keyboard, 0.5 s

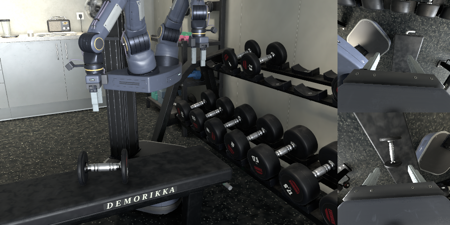R -271 323 1107, 0 100 5, -5 -5 100, 81. L 135 233 1469, 0 100 0, 40 0 -92, 79. Camera 1096, -1 31 95, 100 2 0

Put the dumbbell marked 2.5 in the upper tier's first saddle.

R> f46 L> f45
